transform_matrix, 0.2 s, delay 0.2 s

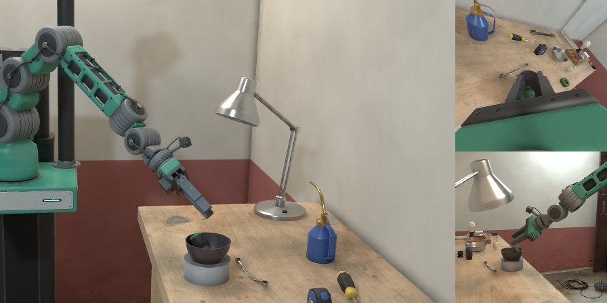R 555 490 158, 66 54 -53, 73 -29 61, 34. Camera 2044 152 678, -94 24 -23, 24 97 5
matrix: -0.177 0.734 0.656 0.555 0.787 -0.295 0.542 0.490 0.591 0.612 -0.525 0.158; gripper: 0.034

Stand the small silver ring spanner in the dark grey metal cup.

matrix: -0.452 0.656 0.605 0.553 0.869 0.170 0.465 0.513 0.202 0.736 -0.646 0.154; gripper: 0.026
